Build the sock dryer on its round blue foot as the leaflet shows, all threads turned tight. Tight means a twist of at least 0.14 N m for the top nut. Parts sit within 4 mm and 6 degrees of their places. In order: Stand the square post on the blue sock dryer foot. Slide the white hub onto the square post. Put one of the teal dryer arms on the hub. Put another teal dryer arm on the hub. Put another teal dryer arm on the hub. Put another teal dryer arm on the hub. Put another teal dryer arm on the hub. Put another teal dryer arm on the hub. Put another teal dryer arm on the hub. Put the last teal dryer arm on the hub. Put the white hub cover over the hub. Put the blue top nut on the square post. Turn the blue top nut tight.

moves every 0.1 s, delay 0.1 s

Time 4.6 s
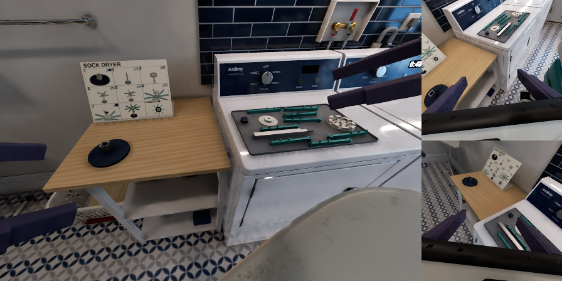C542 R559530327432556547553495584128e629550253 L448542282551562560576502435128e375556209

hold
R500498500 L500498500
R500492500e500492500 L500492500e500492500
R500484500e500484500 L500484500e500484500
R500478500e500478501 L500477500e500478502
R500475500e501477503 L500475500e500476503
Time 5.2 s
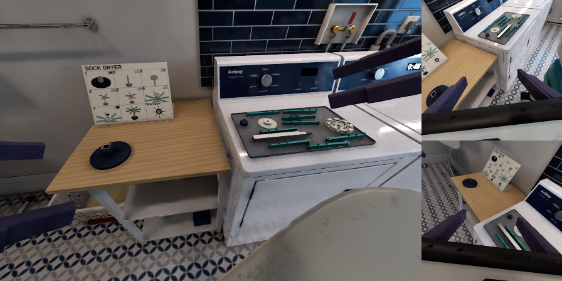C542 R559530327432556547553495584128e629550254 L448541282551562560576502435128e375557209

R500478500e500479502 L500478500e500478501
R500480500e500480500 L500480500e500480500
R500480500e500480499 L500480500e500480500
R500480500e500480499 L500480500e500480500
R500480500e500480500 L500480500e500480500
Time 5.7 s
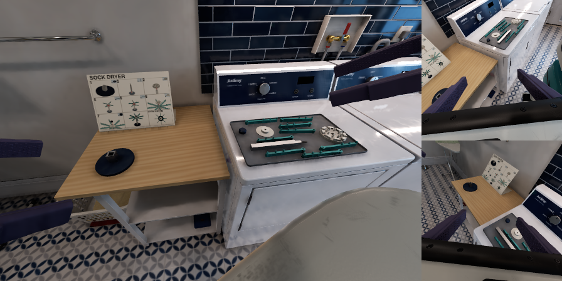C542 R559529327432556547553495584128e629549254 L448540282551562560576502435128e375555210

R500481500e500481499 L500482500e500481499
R500486500e499484497 L500486500e500485497
R500494500e499491496 Le501492496
hold
hold
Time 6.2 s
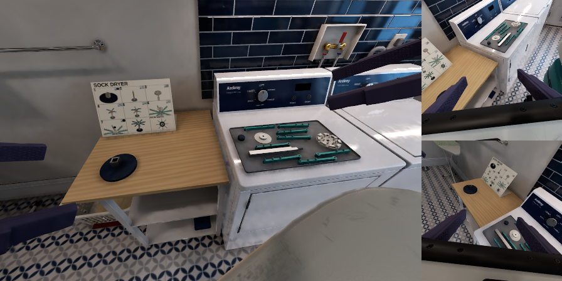C542 R559531327432556547553495584128e629550253 L448542282551562560576502435128e375556209

hold
hold
R499506505499498499460 L485508495499497504500
R498515512499495498460 L468516491498494508500
R497527522498492497460 L458521487498492509500
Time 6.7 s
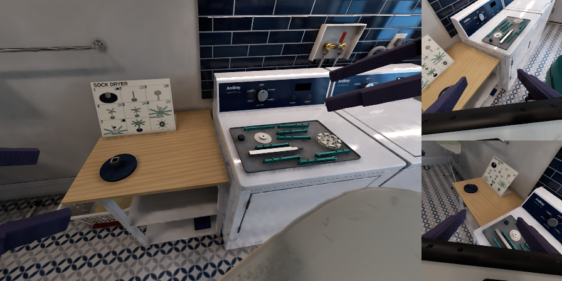C542 R559533329431557544551495586128e629549254 L443544281546564561578504437128e375556206

R496538531496490495500 L454523485498491510500
R496545536496488493460 L453522484498491512500
R496547538497487493460 L452521484497491512500
R496547538497487493460 L452519482497491511500e509497458
R497546538497488492460 L453517481497491511500e510510470
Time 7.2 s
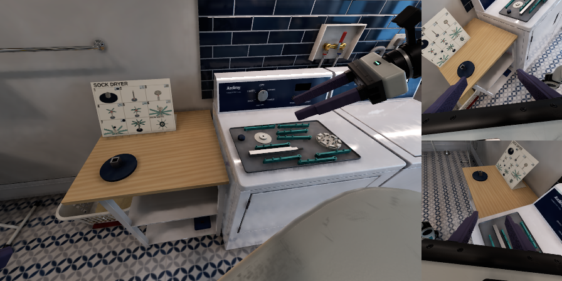C542 R556557349429567522527497596048e629544271 L415557271519574565585520452128e377554175

R497547538498488492479 L453516481497491511500
R496548539499487492500 L451515479498491511500
R497548539499487492500 L451514477498491511500
R497548539499487492500 L451513476497490511500e514521489
R497546538499487492500 L451511475497490511500e514511482
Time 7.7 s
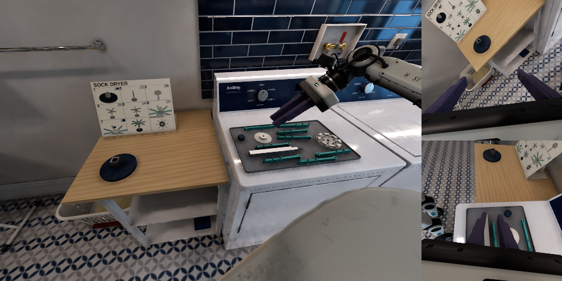C542 R554584370437577501501499600027e620538298 L388565259493578563586536465128e385569168

R498542536500488492500 L451510474497491511500e515507479
R498532527501492494500 L451508473497491511500e515507482
R499521518501495496500 L451507472497490511500e514510487
R500510509 L453506470497490511500e515508485
R500503503 L453504470498490511500e515507485
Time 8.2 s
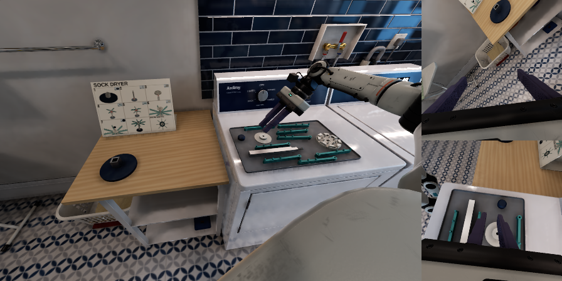C542 R554599383444582492486501599027e607538315 L361569244467576556582552477128e393574158

R500500501501500499500 L455502470498490511500
L459502471498491510500
L468501478498493508500
L479501485499495505500
L490500493
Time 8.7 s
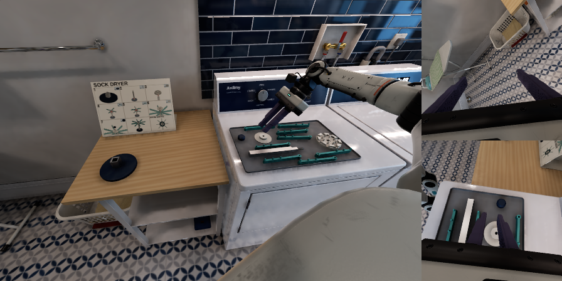C542 R554599383445583492486500599027e607538315 L343570232449571548575564485128e399578154

L497500498
hold
hold
hold
B492500500
B477500500
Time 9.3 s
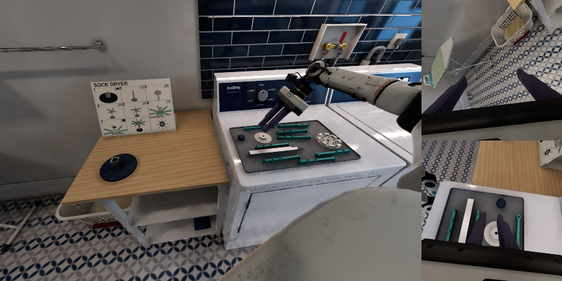C542 R554599383445583492486500599027e607537315 L341570230448571547575565486128e399578154

B462500500
B455500500
B457500500
B468500500
R499501501 B485500500
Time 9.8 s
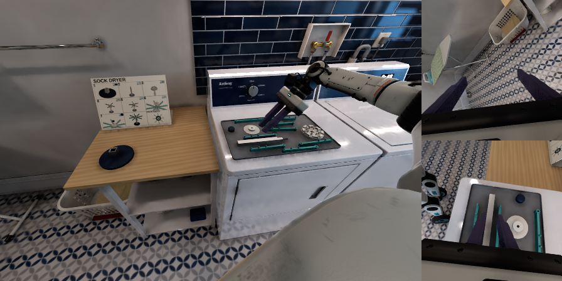C542 R553599383445583493486500599027e605538317 L341570230448571547575565486128e398578156

hold
hold
hold
hold
hold
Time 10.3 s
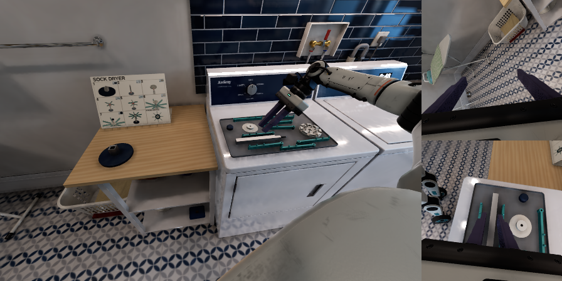C542 R554599383445583492486500599027e607538315 L341570230448571547575565486128e399578154

hold
R501510502
R502520504
R502527505
R502530505
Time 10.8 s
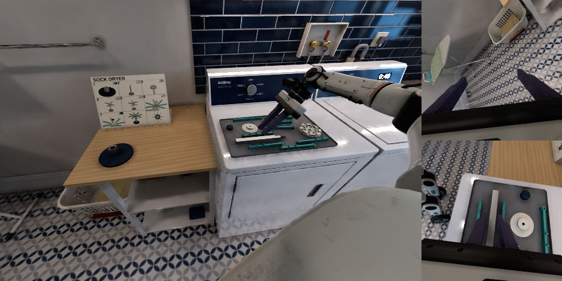C542 R554605384445583492486500599027e606538316 L341570230448571547575565486128e399578154

R501527503
R501521501
R500513500
R500506500
R500502500
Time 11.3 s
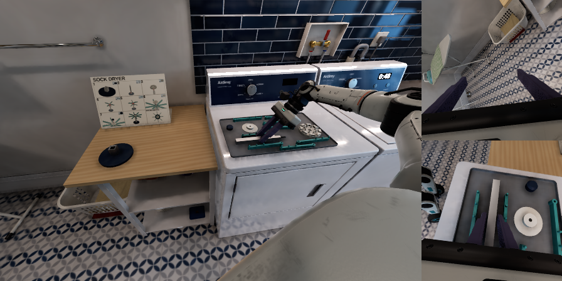C542 R554616385445583492486500599027e603542318 L341570230448571547575565486128e399578154

hold
R500500500500500500473
hold
hold
hold
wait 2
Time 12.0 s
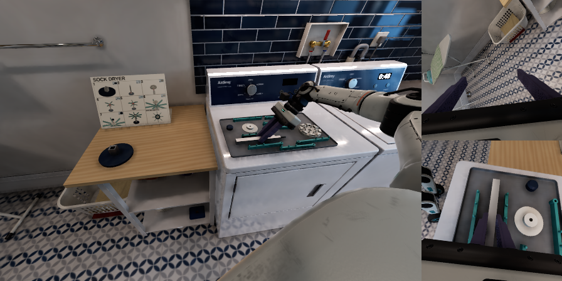C542 R554616385445583492486500599019e603542318 L341570230448571547575565486128e399578154

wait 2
R500495500
R500489500
R496478500501499499500
R489471499503497497500
R477470496508493493500
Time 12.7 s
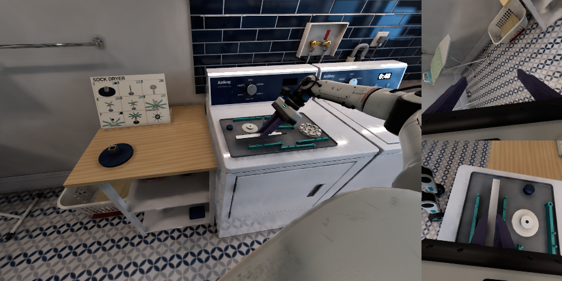C542 R553610385446584493485499599019e604541317 L341570230448571547575565486128e399578154

R465473494512490488500
R454476494515487485500
R447480493516485483500e482487514
R445483493517484483500
R445484494518484483500
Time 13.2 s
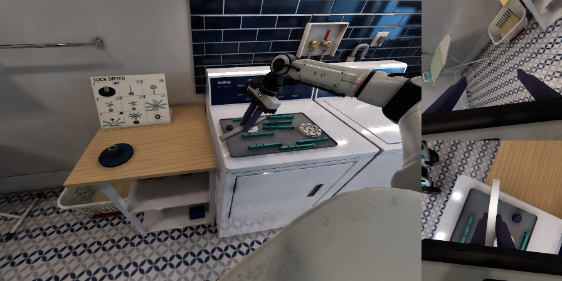C542 R527596382475596510457479588019e598533322 L341570230448571547575565486128e399578154

R445487493518485482500
R444488494518485482500
R444490494518484482500
R444491494518484482500e434482517
R443493494518484482500
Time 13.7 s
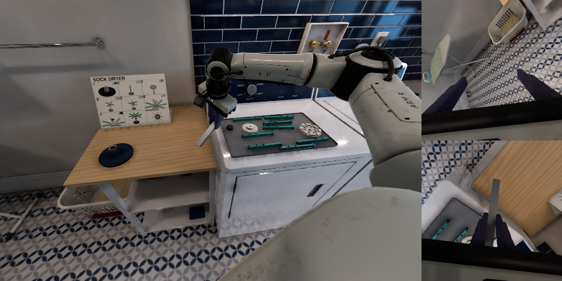C542 R499591378500593537428474564019e576527333 L341570230448571547575565486128e399578154

R442495494518484482500
R442497494519484482500
R442499494519484482500
R444501493518485483500
R448504494516486484500
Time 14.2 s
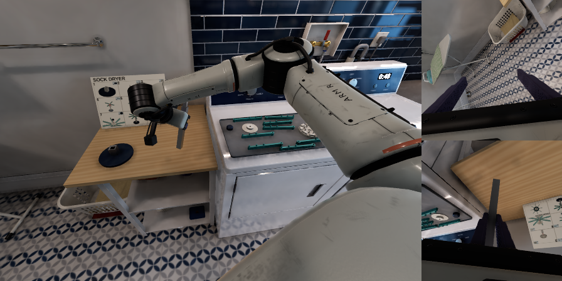C542 R467589376514571569406487531019e535522333 L341570230448571547575565486128e399578154

R461504496512489488500
R476503497507493493500
R489501499503497497500
R497500500501499499500
hold
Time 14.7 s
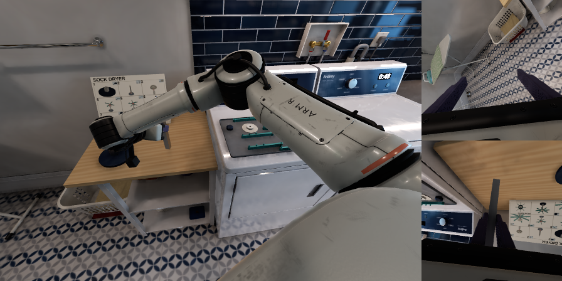C542 R452591374514556582401499517019e513526325 L341570230448571547575565486128e399578154

hold
B501500501
B508500510
R500500500501500499500 B519500526
R498501500 L499501500 B531501543
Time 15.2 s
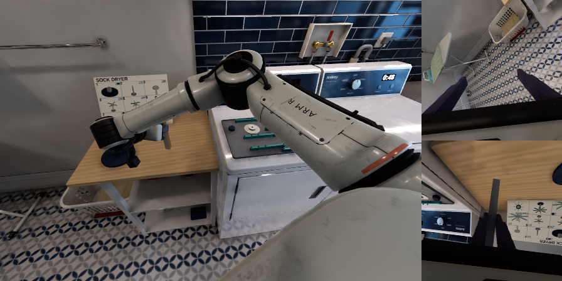C542 R452591374513556582401499516019e512527325 L341570230447571547575565486128e399579155

R497501500 L498502500 B540502555
B545503560
B544502559
L500500499 B538502552
B528501539
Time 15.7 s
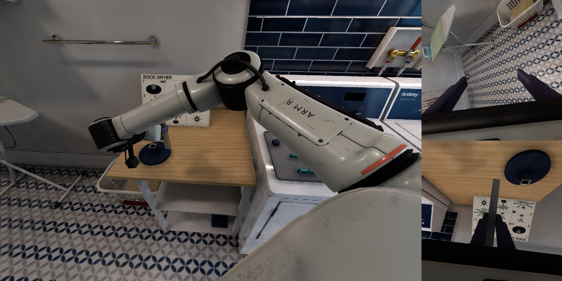C542 R452591373514556582401500517019e516527322 L341570230448571547575565486128e400579154

L501499499 B515501522
R502498499
R503498499 L501498500
L501499500
hold
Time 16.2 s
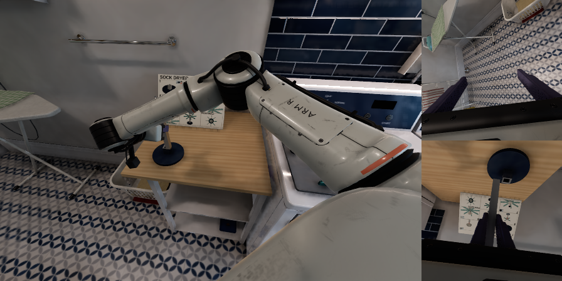C542 R452591374514556582401500517019e512527325 L341570230448571547575565486128e399579154

hold
L500500500
hold
hold
R495500508
R490500518
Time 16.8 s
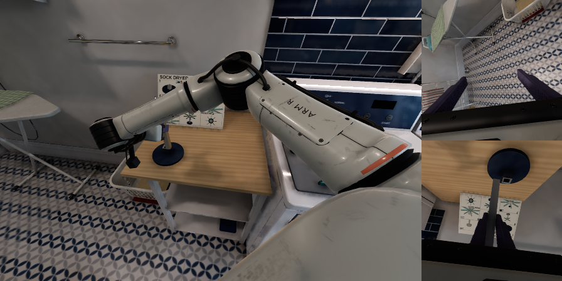C542 R452591374514556582401500517019e512526325 L341570230448571547575565486128e399578154

R485502527500499500500
R482505531501498500500
R486512524
R492518512
R497517504
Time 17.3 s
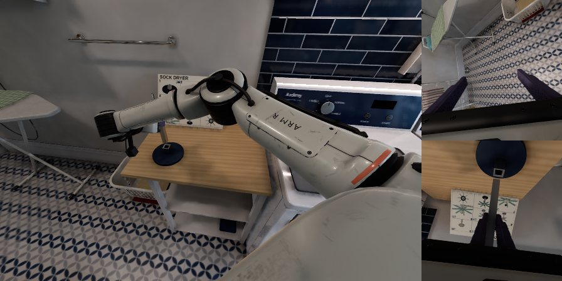C542 R444596387514556582401500516019e506533321 L341570230448571547575565486128e399578154

R499513501
R499510500
R500508500
R500506499
R500506499
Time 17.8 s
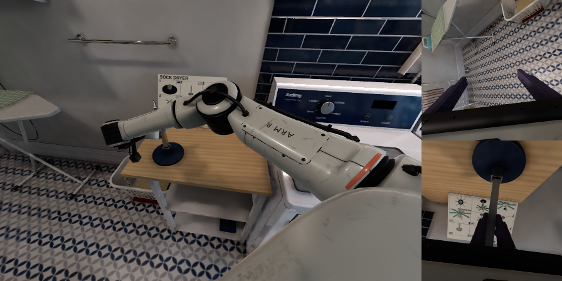C542 R444602388513555582401500516019e504538320 L341570230448571547575565486128e399578154

R500507500
R500507500
R500504500
hold
hold
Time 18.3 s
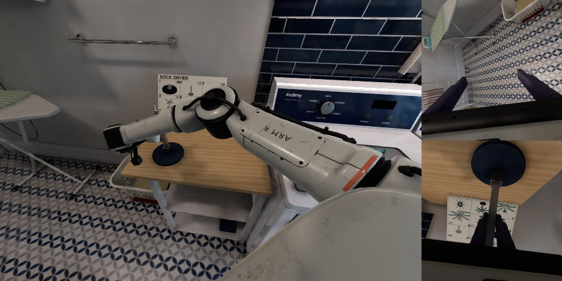C542 R444605388513555582401500515019e504540319 L341570230448571547575565486128e399578154

hold
hold
R501499500
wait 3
R500506500
R500513500
R500515500
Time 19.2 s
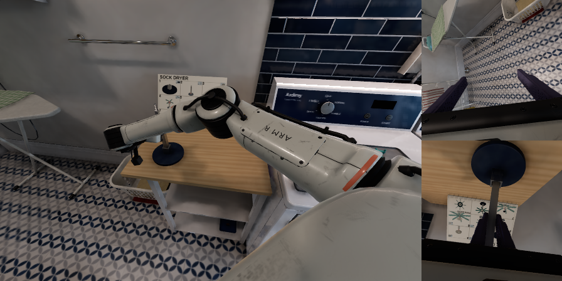C542 R444606388513556582401500516019e504541320 L341570230448571547575565486128e399578154

R500514500500500500510
R500509500500500500508
R500504500
R500501500
hold
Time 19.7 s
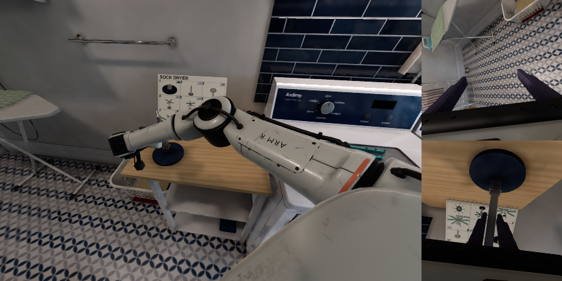C542 R444612388513555582401500516029e503545318 L341570230448571547575565486128e399578154

hold
hold
hold
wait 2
R499496494
R499492487
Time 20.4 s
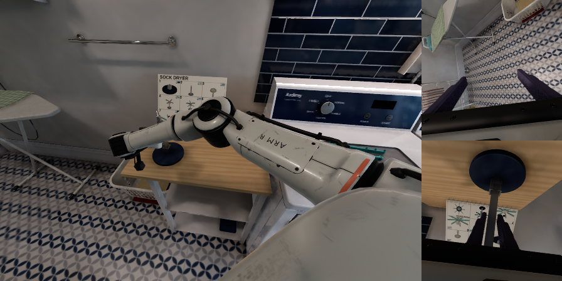C542 R444613388513555582401500516027e503545318 L341570230448571547575565486128e399578154

R500486478499501502500
R503481468497503505540
R510480462494508510540
R517482461491512516540
R521486465490516520540
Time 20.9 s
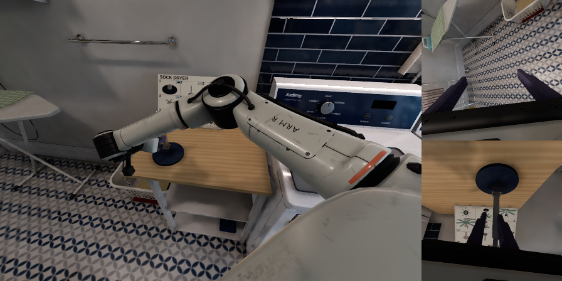C542 R446604372512562578403490523027e507536322 L341570230448571547575565486128e399579154

R524490471489519521540
R524493478489521521540
R525495484489522521538
R526496490490523520500
R528496495491524519500
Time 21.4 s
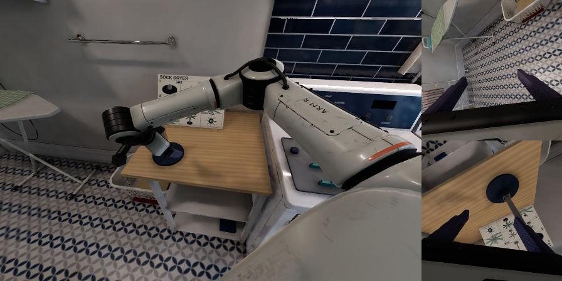C542 R460598359508580560429462559114e524530331 L341570230448571547575565486128e399579154

R530497500492525518500
R532497504493526518500
R534498509495526517500
R537499513495526515500
R540501516496527514500
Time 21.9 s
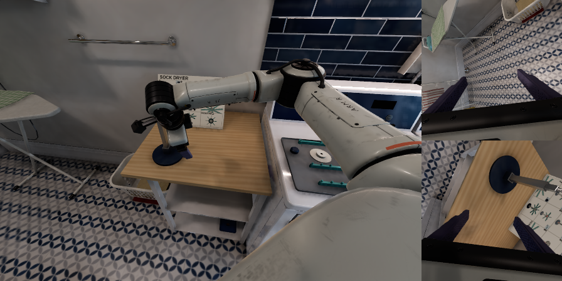C542 R477597361504589546481455587114e547533337 L341570230448571547575565486128e399579154

R543502519497528514500
R546502522498528513500
R549503523498528512500
R552504525499528512500
R555505526500529511500
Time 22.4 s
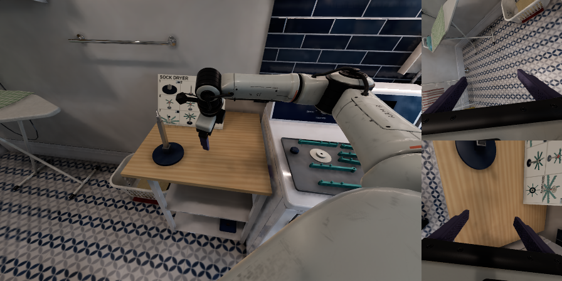C542 R503598372503592540540462584114e572537334 L341570230448571547575565486128e399579154

R556505527501529510500
R557505528502528509500
R559505527503527508500
R560505526504526508500
R560504525504526507500
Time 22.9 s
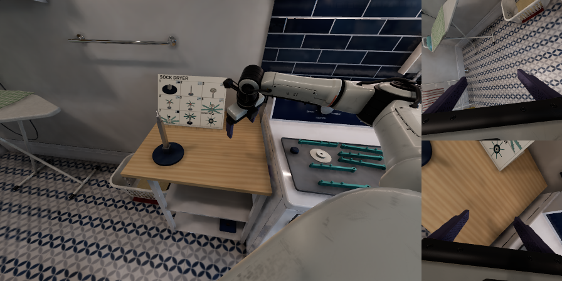C542 R535601387508592540583472548114e594539325 L341570230448571547575565486128e399579154

R561504524504526506500
R561503523505525506500
R561502522507525505500
R562501522507525505500
R562501521508525505500
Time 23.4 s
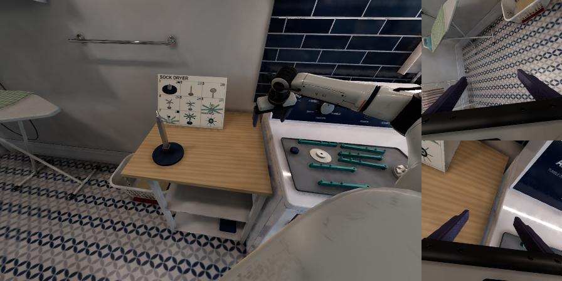C542 R569603400517589542598482499114e606540316 L341570230448571547575565486128e399579154

R562500521509525504500
R562500521509525504500
R559501522510524504500
R553503522510523503500e499499503
R538503518508517502500
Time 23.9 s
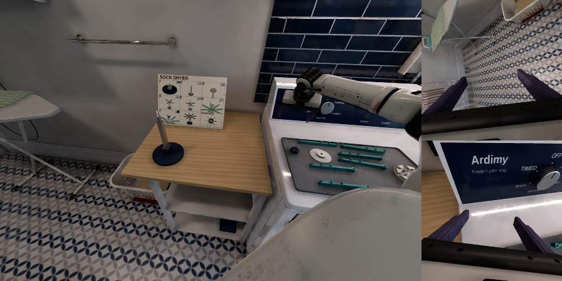C542 R603603412530584546587495452114e610540311 L341570230448571547575565486128e399579154

R523502513506511501500
R511502507
R502501502501501499500
R499500500
hold
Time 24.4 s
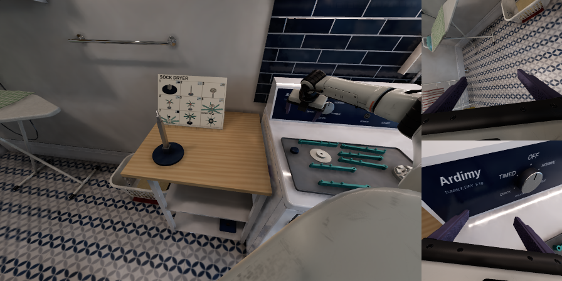C542 R612604417536581547579500439114e608540314 L341570230448571547575565486128e399579154

B499500499
B492500493
B479500482
B464501469
R504499497 L502498498 B453502459
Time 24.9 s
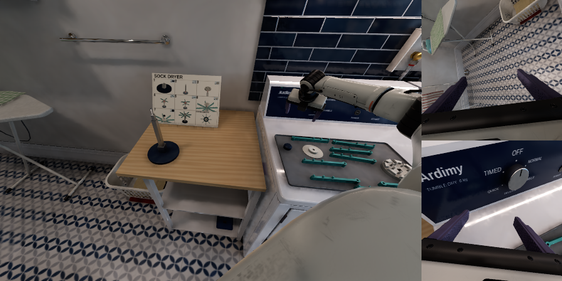C542 R612604417536581546579499439114e608540313 L341570230448571547575565486128e399578154

L501499499 B446502452
B443503449
R500500500 B444503451
L500500500 B449502456
B459501463
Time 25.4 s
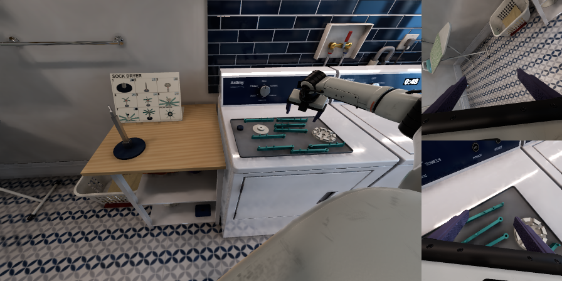C542 R613604417536581547580500439114e608540314 L341570231447571547575565486128e399578155

R498501501 B471501474
R497501502 L499501501 B486501487
R496500502 L498502500
hold
hold
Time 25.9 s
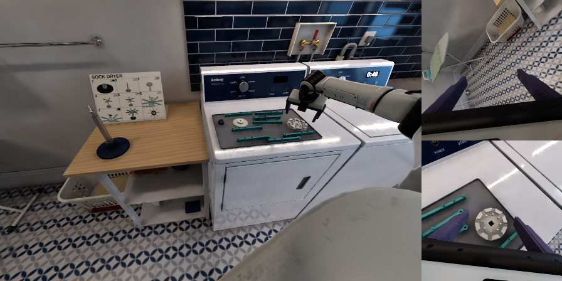C542 R612604417536581547580500440114e608540313 L341570230448571547575565486128e400579154

L501499499
hold
L500500500
hold
hold
R504513499
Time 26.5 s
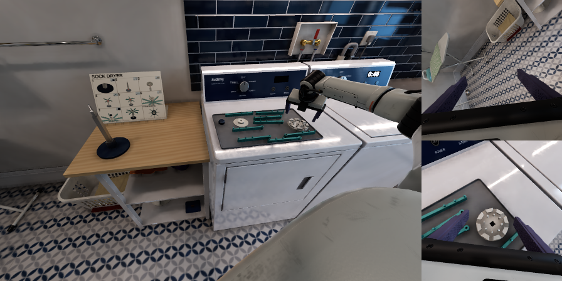C542 R612604417536581547580500439114e608540314 L341570230448571547575565486128e399579154

R507526499
R505528499
R502522499
R500513500
R499506500
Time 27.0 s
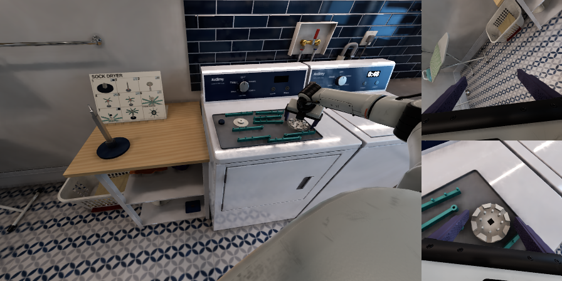C542 R614616416536581547580500439114e607542314 L341570230448571547575565486128e399579154

R499503500
R500501500
hold
R500500500500500500460
R500500500500500500460
R500500500500500500460
hold
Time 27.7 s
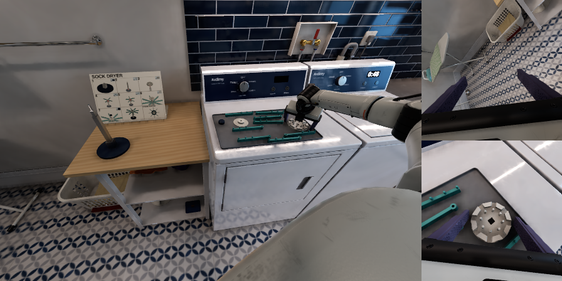C542 R614617416536581547580500439104e607543314 L341570230448571547575565486128e399579154

R500500500500500500460
R500500500500500500490
R500500500500500500490
R500500500500500500490
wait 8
R500495500
R500488500
R500476501
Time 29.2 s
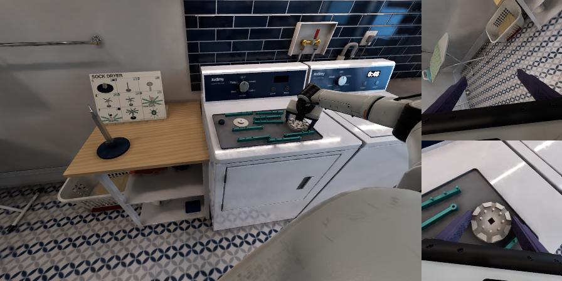C542 R614616416536581547580500439099e607543314 L341570230448571547575565486128e399579154

R499465500
R499453500
R500445500
R500440500
R501438500
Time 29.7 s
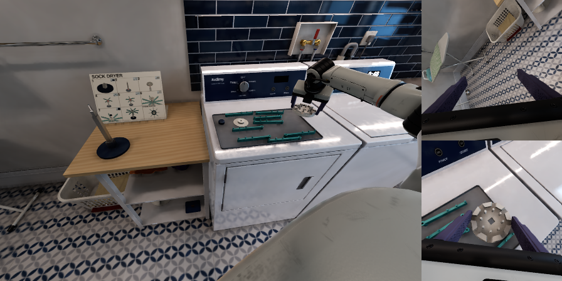C542 R613588416536581547580500440099e609538312 L341570230448571547575565486128e399579154

R500440500
R500445500
R500459501
R500474501
R500488500
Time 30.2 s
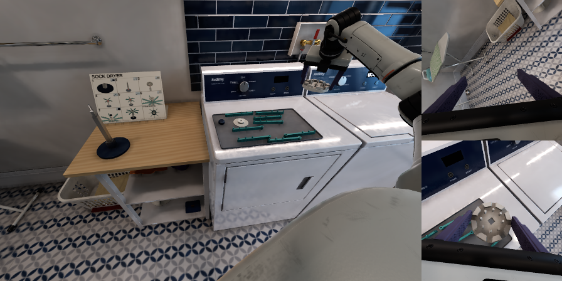C542 R614563416535581547580500440099e606534316 L341570230448571547575565486128e399579154

R500496500
hold
hold
hold
B503500506
B506500516
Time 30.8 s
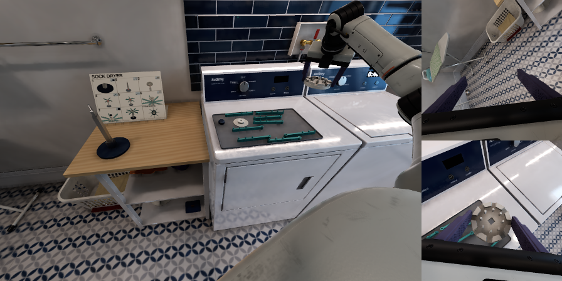C542 R614561416536581547580500439099e605534316 L341570230448571547575565486128e399578154

B510500527
R497500501 L499501500 B514501537
L499500499 B518501546
R498500501 L499501499 B522501554
B524501562
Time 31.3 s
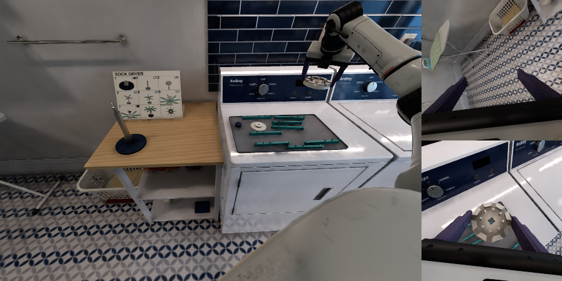C542 R613562417536581547580500440099e605534317 L341570230448571547575565486128e399579154

R499500501 B526501568
L500500499 B528502572
R499499500 B529502575
B529502577
B529502577
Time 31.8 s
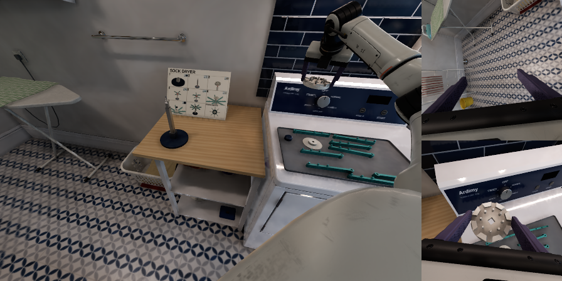C542 R613562417536581547580500439099e604534317 L341570230448571547575565486128e400579154

L499500499 B529502574
B528502571
B526502566
L500500500 B523502560
B520501553
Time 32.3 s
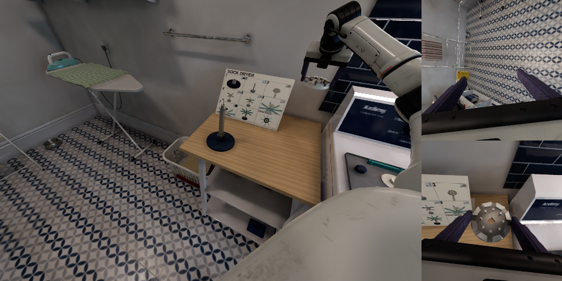C542 R613562417536581546580499439099e604534317 L341570230448571547575565486128e400579154

R501499498 B516500544
L501500500 B513500534
R502499499 L501500500 B509500523
R501499499 L500500501 B505500513
R502499499
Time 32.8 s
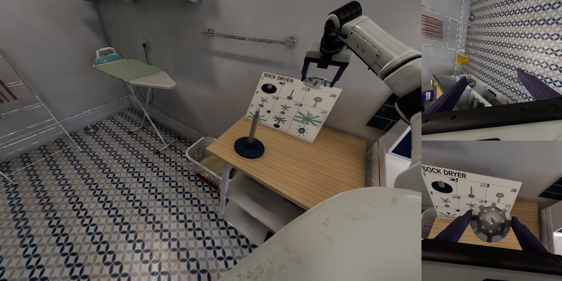C542 R613562417536581546579499439099e605534317 L341570230448571547575565486128e400579154

L501499500
hold
hold
R499500500
hold
